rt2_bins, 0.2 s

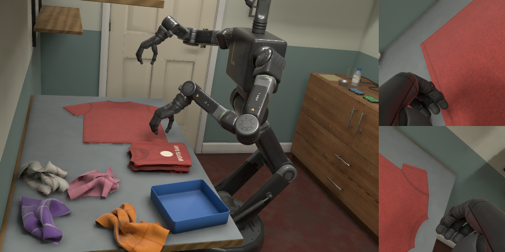R 452 -268 237, 0 0 -100, 100 -1 0, 38, tips 15 21 124, 21 73 125, 4 73 125, -12 74 122, -27 76 109. L 433 172 58, 1 0 -100, -100 1 -1, 34, tips 15 -22 124, 21 -71 125, 4 -72 125, -12 -72 122, -28 -74 109. Base. Camera 777 1721 784, -26 -88 -40, -96 23 13

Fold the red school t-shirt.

0 127 129 126 128 128 128 154 128 128 128 128 128 128 128 128 128 128 128 128 128 128 128 125 127 121 128 128 128 165 128 128 128 128 128 128 128 128 128 128 128 128 128 128 128 128 128 128
